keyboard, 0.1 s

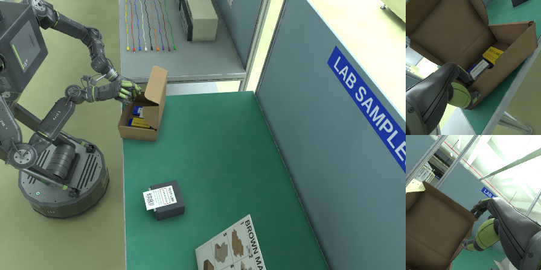R -206 874 909, 80 58 11, 58 -81 7, 65, tips 15 4 124, 24 88 126, 6 81 125, -10 41 66, -21 39 60. L -261 1066 1073, 21 97 -7, -92 22 32, 0, tips 18 -36 123, 23 -49 125, 6 -45 122, -10 -42 56, -22 -41 51. Base. Camera 1117, 7 77 64, 100 -10 0

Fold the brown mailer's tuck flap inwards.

R> d8 r16 w9 k1 e1 j6 z5 thumb 0 -5 1 index 0 5 1 middle 0 8 1
